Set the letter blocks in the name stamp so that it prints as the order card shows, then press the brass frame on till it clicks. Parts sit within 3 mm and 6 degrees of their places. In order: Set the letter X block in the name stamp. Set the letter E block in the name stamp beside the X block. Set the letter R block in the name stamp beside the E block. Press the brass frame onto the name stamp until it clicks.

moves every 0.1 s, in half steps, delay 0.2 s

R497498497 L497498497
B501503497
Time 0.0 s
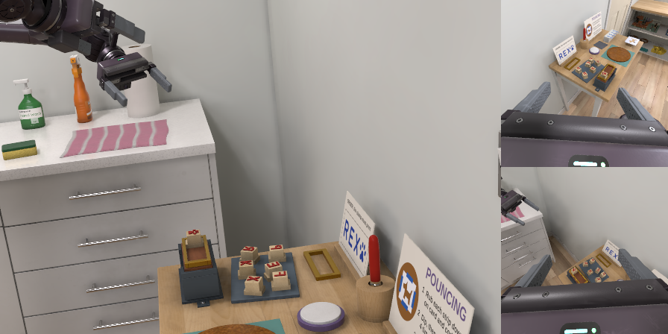C518 R439542548550548572586484451110e400543432 L432586652559548435424506435110e315538668

B503512491
B506524482
B508534473
B511543466
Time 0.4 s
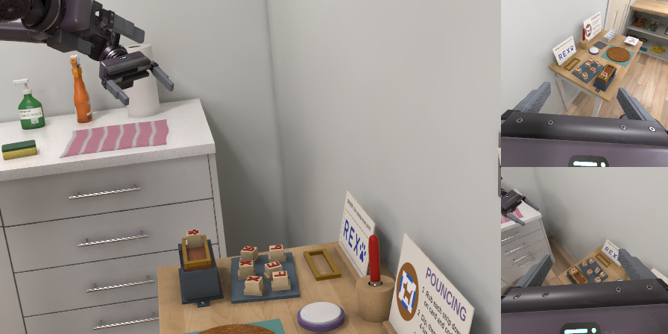C518 R440542548552548571585484449110e399543434 L435586652558549434423506437110e317538671

B513549462
B514553459
B515554457
B514552458
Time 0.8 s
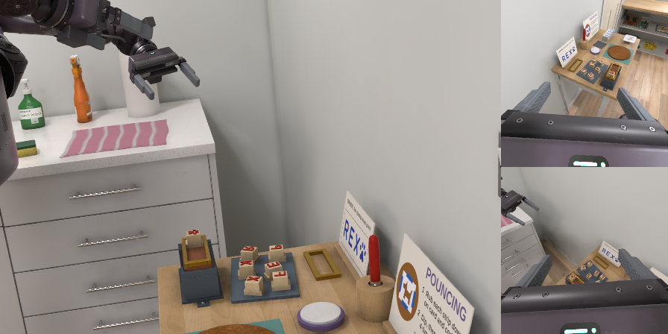C518 R443542558559548565579484440110e391542447 L449587663550548428416506446110e333538691

B513547462
B511541467
B509533474
B505523482
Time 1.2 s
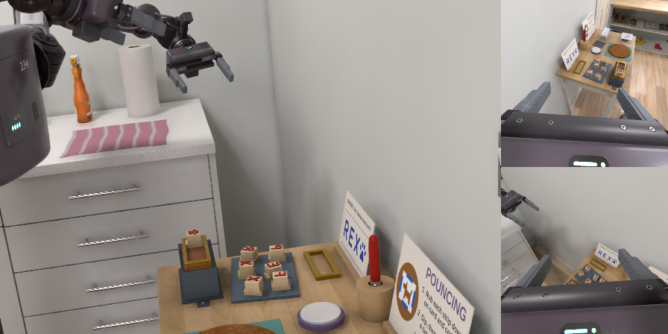C518 R449542568566549557571484431110e382543464 L468587671541548422410506456110e355538713

B502511491
hold
hold
hold
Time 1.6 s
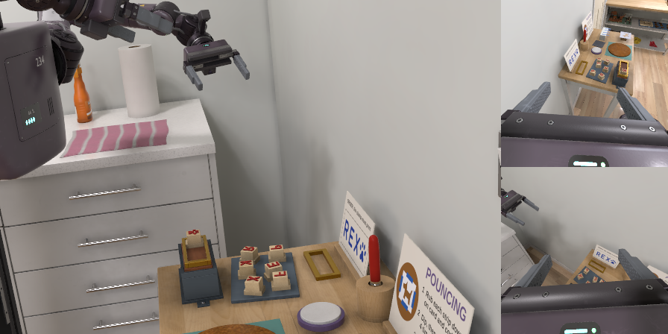C518 R451542572569549554567484428110e378543472 L475587674537548421408506461110e367538723

hold
hold
hold
hold
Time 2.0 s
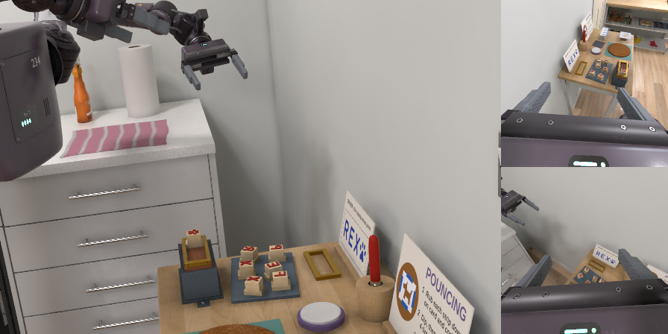C518 R450542570569548554567484428110e379543472 L474586672537548421408506461110e367538723

hold
hold
hold
hold
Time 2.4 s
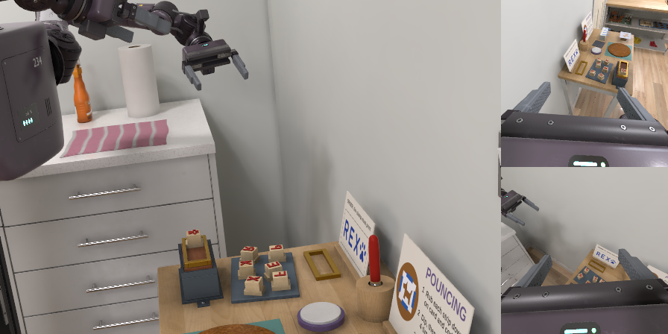C518 R450542571569548554567484428110e379543472 L474586673537548421408506461110e367538723

L503502497
L507504493
L511508488497502500500e521518509
L517512483e531526511
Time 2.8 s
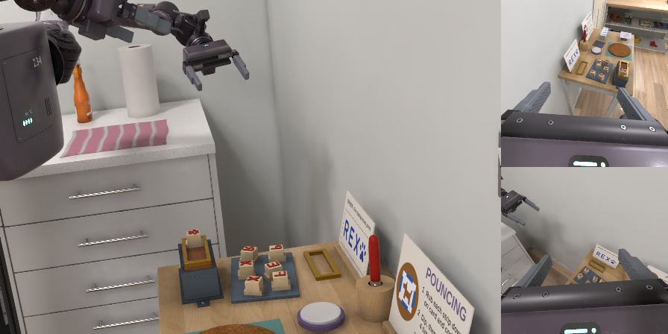C518 R450542571569548554567484428110e379543472 L475587673537548421408506461110e367538723

L524514478496504502500e541528512
L529518473497504503500e548534513
L532520464497504503500e553538512
L533522457499506501500e558538509
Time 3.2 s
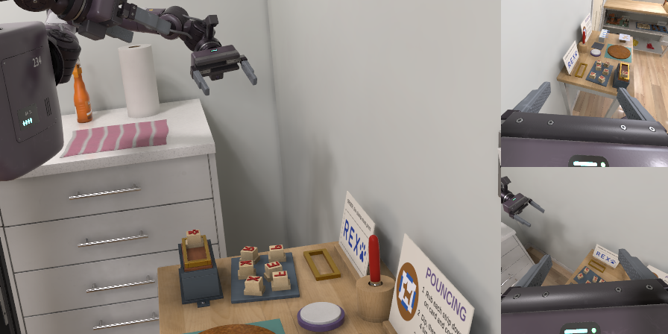C518 R450542571569548554567484428110e379543472 L480590669535546419407504463110e373542725

L536526448499508501500e568544507
L538526440497510503500e578544500
L538526431499510504500e583542491
L534530424502512504500
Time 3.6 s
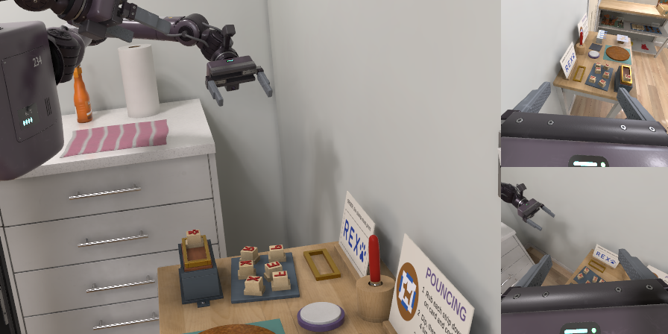C518 R450542571569548554567484428110e379542472 L489596659529546416405502468110e386551727

L532524414503514503500
L526526409504516504500
L522522402506518503500
L515520398507518501500
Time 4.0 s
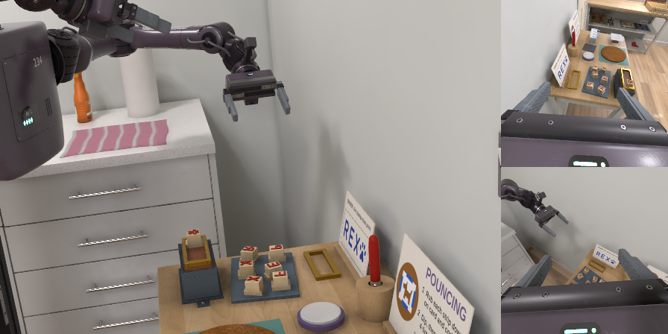C518 R451542571569549554567484428110e379542472 L497602641519547414402498478110e405560724

L508518397510518501500e587520447
L501514395510520501500
L495510398510520498500
L488512403513520498500
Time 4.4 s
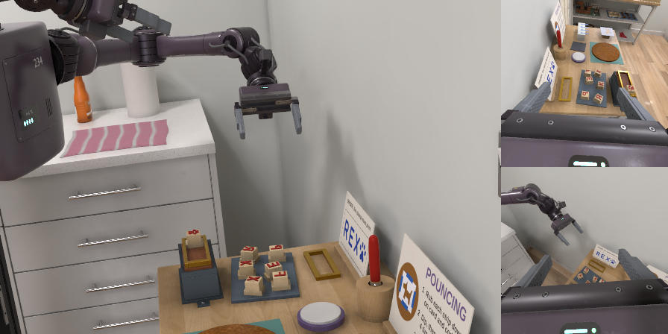C518 R451542571569548554567484428110e379542472 L500607619505552415400497492110e424567714

L483508408513520498500
L481504416511520497500e555502431
L479504424511518497500e547500434
L476504433511516497500e541500437
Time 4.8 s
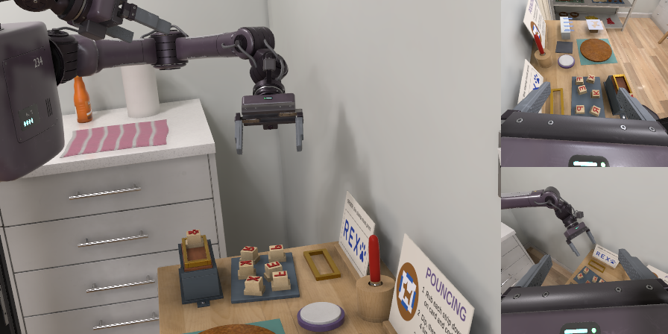C518 R450542571569548554567484428110e379542472 L498610597492560420400498508110e440568700

L478502442511514497500e534498441
L478500451508514497500
L481500462508512497500
L484500473506508497500
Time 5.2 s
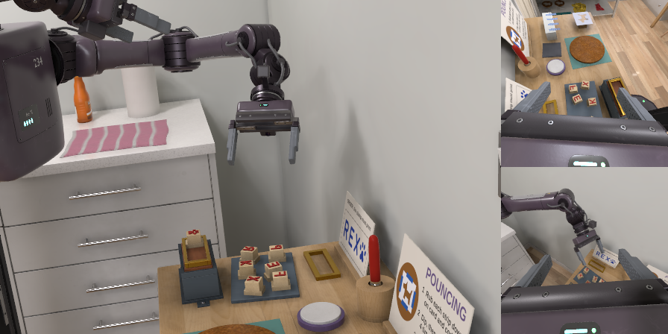C518 R450542571569548554567484428110e379542472 L493611583484566427402499521110e448568687

L487500482503504497500
L491498492501502499500
L497498497500502500500
hold
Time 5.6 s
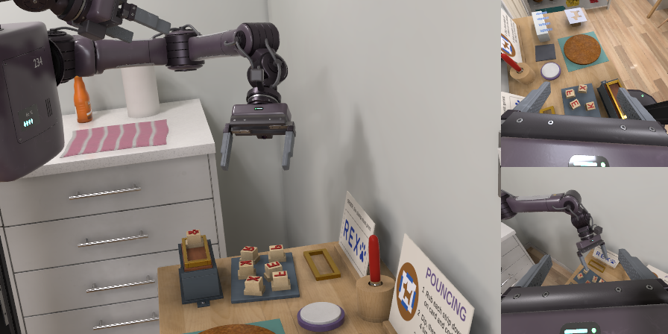C518 R450542570569548554567484428110e379543472 L490611577481569430403500526110e451567681

hold
hold
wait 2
L494496503
hold
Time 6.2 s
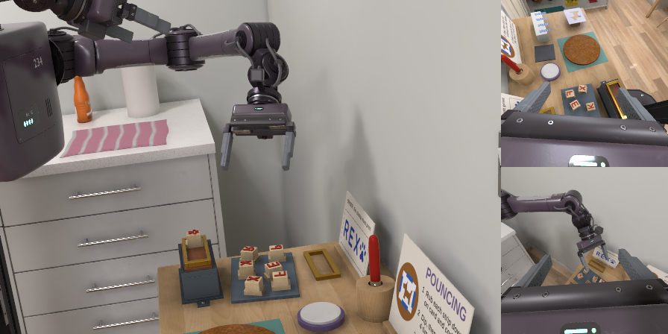C518 R450542571569548554567484428110e379543472 L490611577481569431404500527110e452566680

hold
L497504500500500500460
L496530493500500500460
L493558485500500500460
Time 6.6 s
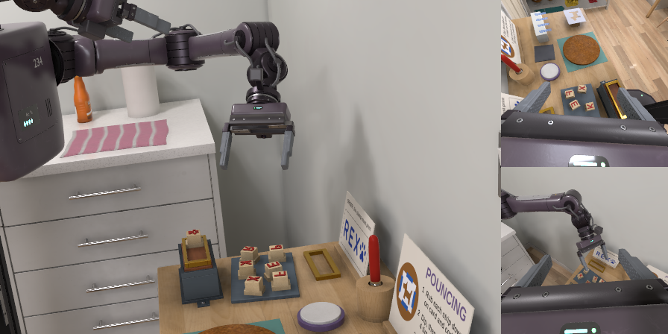C518 R450542571569548554567484428110e379543472 L490611577481569430404500527110e452566680

L490582476
L491596472501500499460
L489602471501500499460
L490598473500500500473
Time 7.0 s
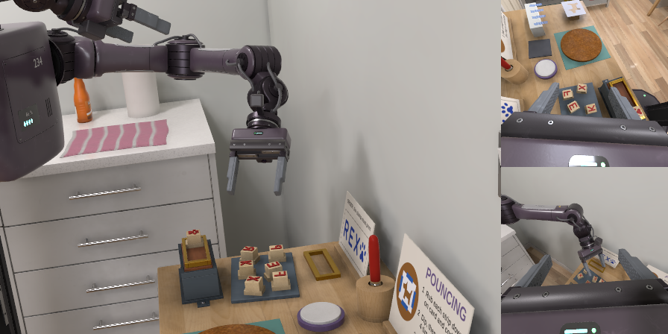C518 R450542571569548554567484428110e379543472 L489625573480569431404500527075e452572678

L491584478
L493562485499498499500
L494532492
hold
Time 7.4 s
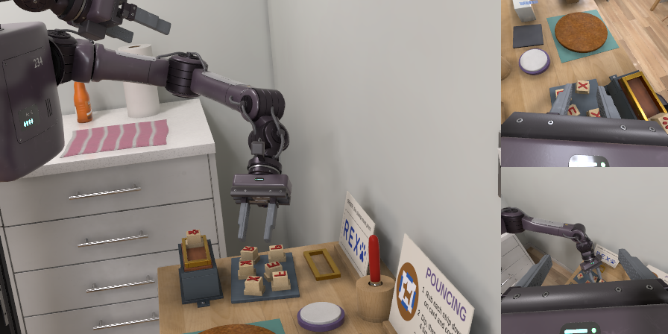C518 R450542570569548554567484428110e379542472 L487646567480570431404499527040e452580671

hold
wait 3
L499498501
hold
L499498501
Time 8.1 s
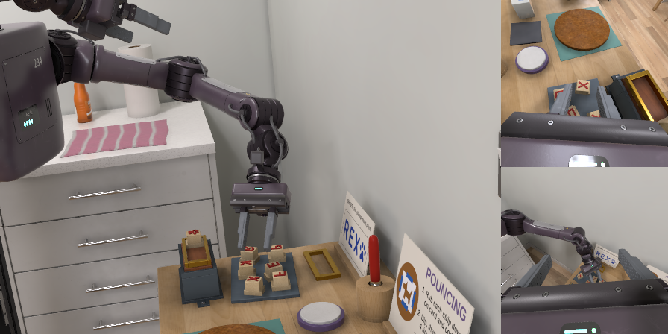C518 R450542570569548554567484428110e379543472 L487648566481570431403500526040e451582670

hold
L499498501
hold
L494508489500502500500
L485528466
L482544458500502500500
L487550468
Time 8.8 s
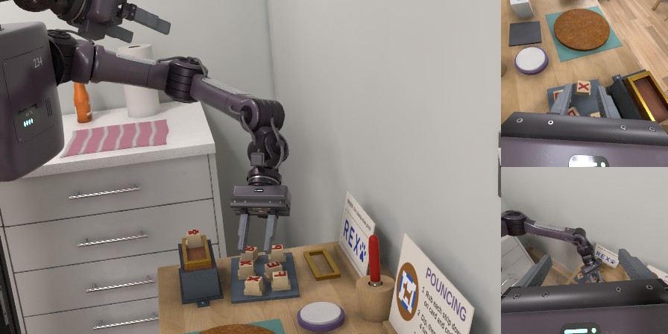C518 R450542571569548554567484428110e379543472 L486650564480569431404500527040e452583669

L491544483
L496534496
L497520503
L497508503
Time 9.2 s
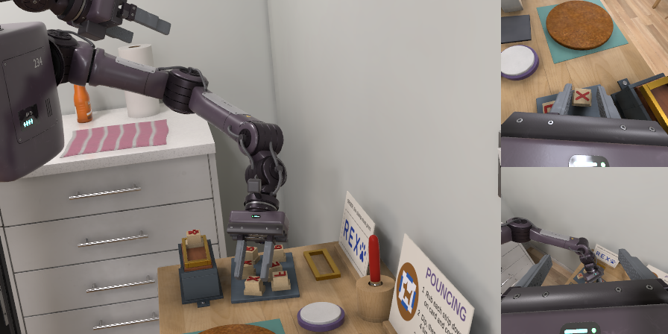C518 R450542570569548554567484428110e379543472 L484660558480570431404500528040e451587661

hold
hold
L499498501500502500460
hold
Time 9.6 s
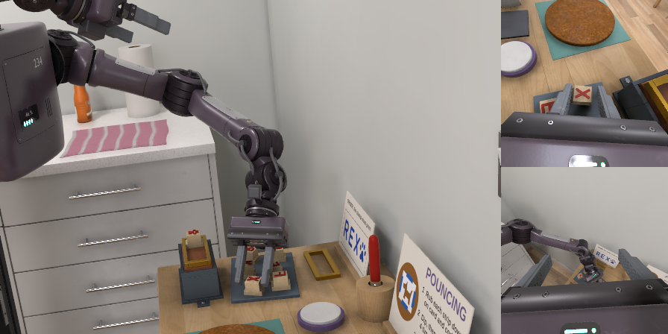C518 R450542570569548554567484428110e379542472 L484662558480570431404500528040e451588661

hold
hold
hold
hold
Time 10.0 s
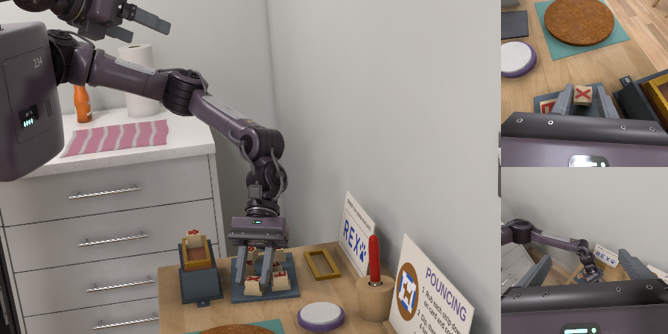C518 R450542570569548554567484428110e379543472 L484662558479570431404500529031e451588660

L497492503
L497468503500496500500
L494442506500492500500e498492528
L472430520500484500500
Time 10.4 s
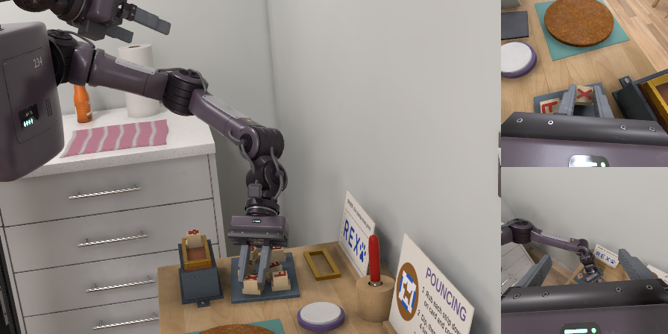C518 R450542570569548554567484428110e379543472 L484661558480570431404500528027e451588660

L450432535500476500500
L437442548499472499500
L428454552497472500500
L423464554499472501500
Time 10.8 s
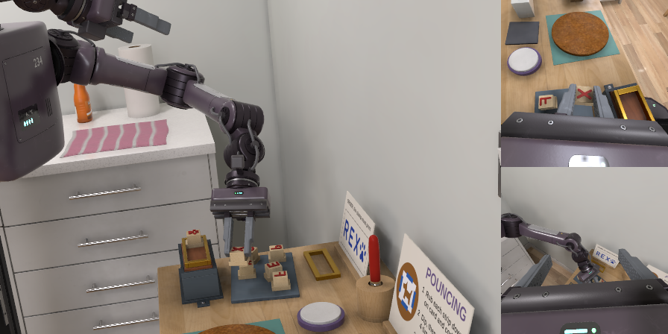C518 R450542570569548554567484428110e379542472 L477647563491570429401500513027e448587675

L426470551500474500500
L437474542500478500500
L451478531500484500500
L473486516500492500500
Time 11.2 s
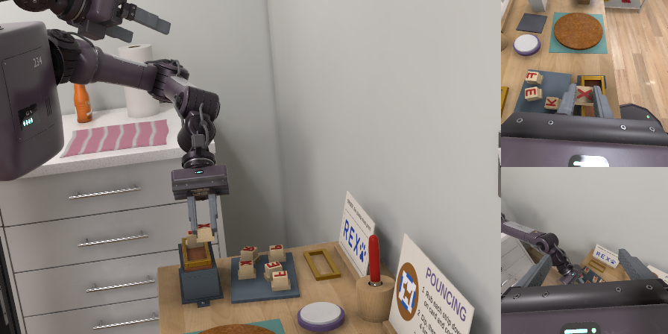C518 R450542571569548554567484428110e379542472 L462639575506570429400500492027e438587695

hold
hold
hold
hold
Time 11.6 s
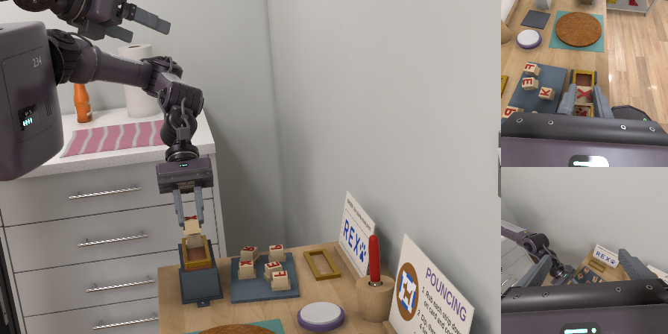C518 R450542571569548554567484428110e379542472 L457637578510570429401500486027e433586701

L496498502500500500500
L497502500
L500512500500498500500
L500518500
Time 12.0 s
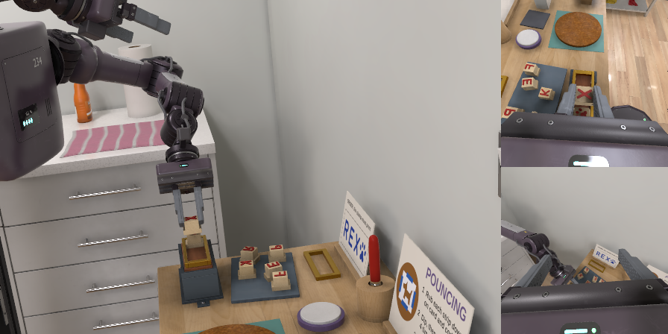C518 R450542571569548554567484428110e379542472 L457637578510570429401500486027e433586701

L499518501
L499518501
L497520500
L497520500
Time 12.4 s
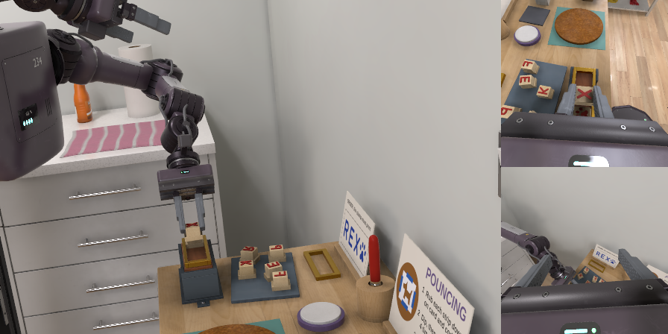C518 R450542571569548554567484428110e379542472 L457641578510570429401500485027e433587700

L499516501
L499514501
L499514501
L497510503
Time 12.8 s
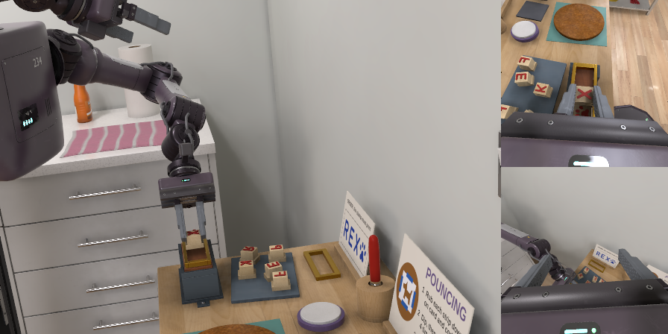C518 R450542571569548554567484428110e379542472 L457645578510570429401500485027e432589700

L496506507
L497504509
hold
hold
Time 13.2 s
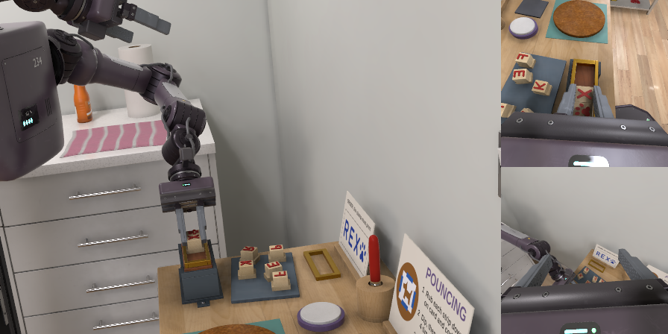C518 R450542571569548554567484428110e379542472 L457647579511570429401500485027e431589701

hold
L497500503500500500513
hold
hold
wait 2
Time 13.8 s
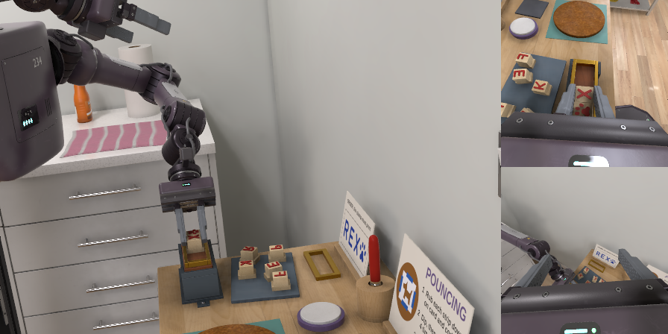C518 R450542570569548554567484428110e379542472 L457647579511569429401500485037e431589701

hold
L500486500
L503462500500498500500
L524456501499494499500
L559476502496490499500
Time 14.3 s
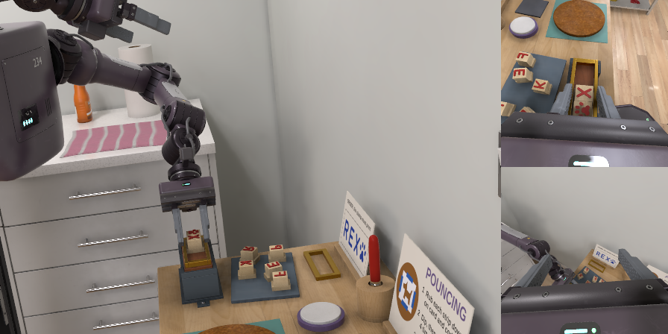C518 R450542571569548554567484428110e379542472 L457646579510569429401500485040e431589701

L584500503494488500500
L589522502496486499500
L588536504496486499500
L582540504496486499500
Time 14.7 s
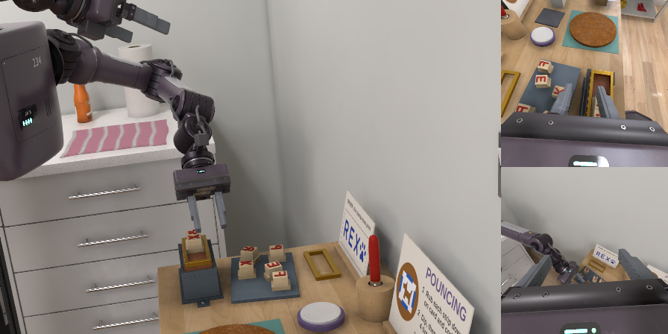C518 R450542571569548554567484428110e379542472 L469641579515568428402500479040e433588700

L572536503496488499500
L557528502497490497500
L535518504
L514506503499498499500
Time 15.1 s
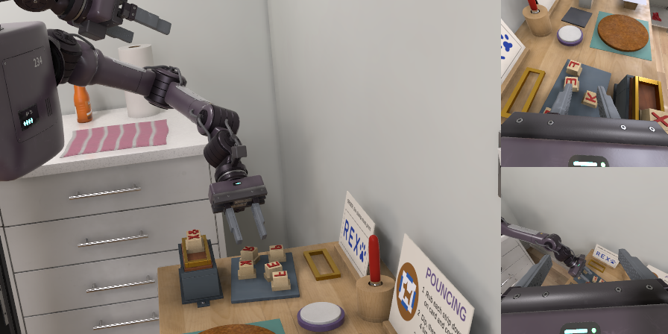C518 R450542571569548554567484428110e379542472 L488650580523565428405499469040e435591695

hold
hold
L508510477500500500497
L516524454
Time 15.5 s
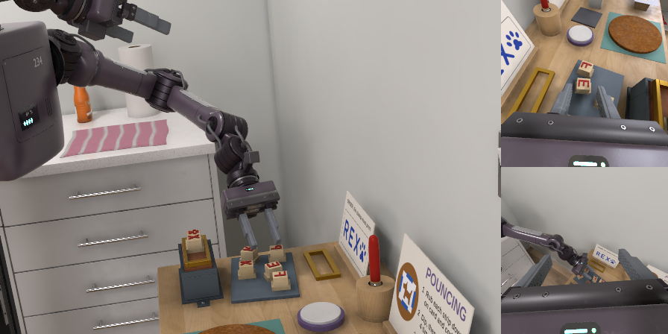C518 R450542571569548554567484428110e379542472 L493652580525564428406500467040e436593693

L515532456
L509534473
L501530490
L499522499
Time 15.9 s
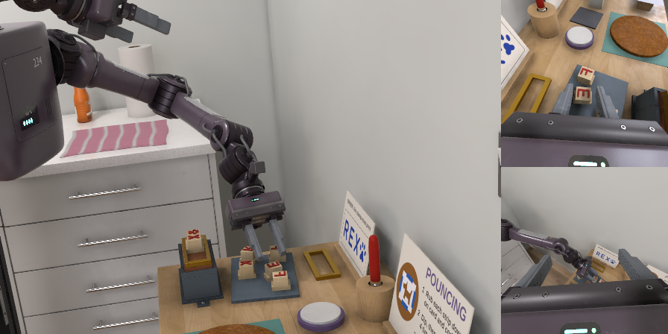C518 R451542571569548554567484428110e379542472 L496657573525564428406500467037e439596686

L497510503
hold
hold
hold
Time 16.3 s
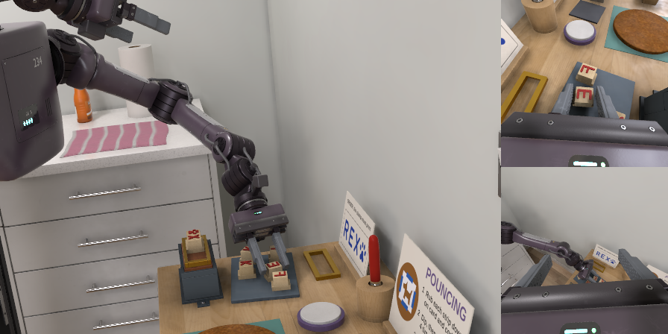C518 R450542571569548554567484428110e379542472 L496662571525564428406500467037e439598683

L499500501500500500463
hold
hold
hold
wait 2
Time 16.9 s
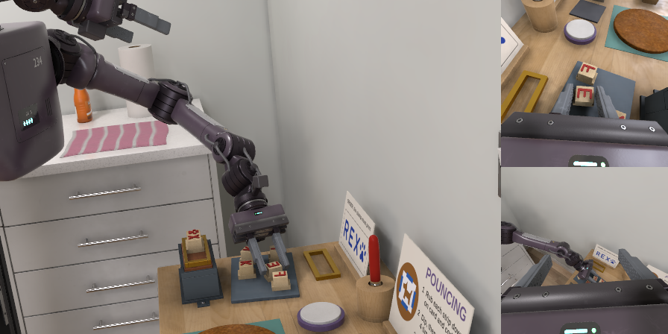C518 R450542571569548554567484428110e379542472 L496662571525564428406500467030e439598683

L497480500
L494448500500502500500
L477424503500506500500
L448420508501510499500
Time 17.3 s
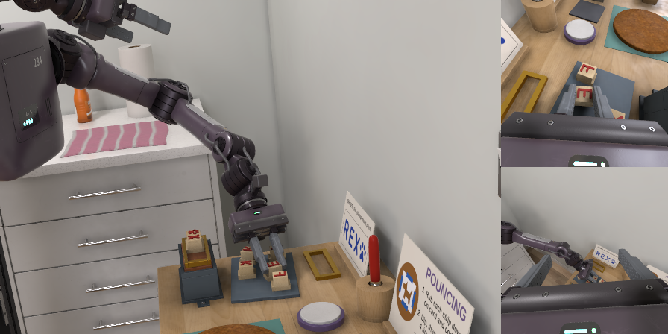C518 R450542571569548554567484428110e379542472 L496661571525564428406500467027e439597684

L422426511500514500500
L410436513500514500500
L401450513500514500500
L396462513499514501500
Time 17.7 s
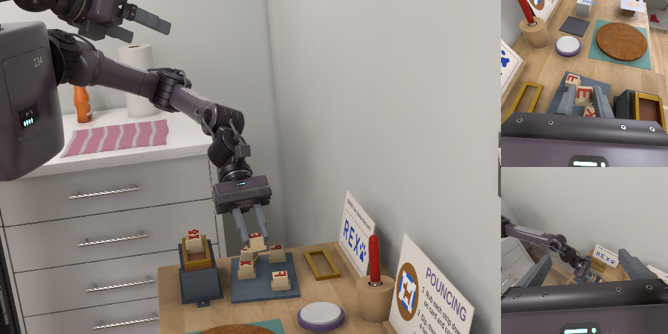C518 R450542571569548554567484428110e379542472 L486644572521564426404500473028e438591691

L403480512499512501500
L420496512500510500500
L446504507500508500500
L477502503
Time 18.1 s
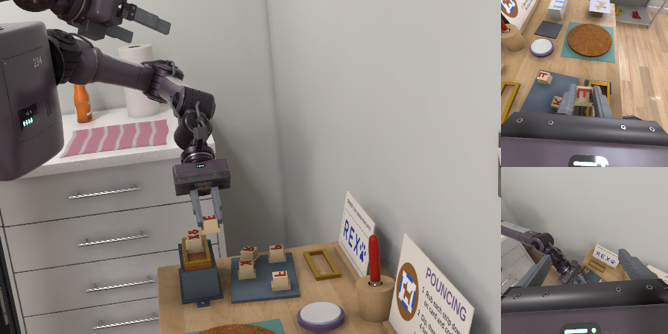C518 R450542571569548554567484428110e379542472 L464636576513564425402500483027e433588700

hold
hold
hold
L501508482e515506481
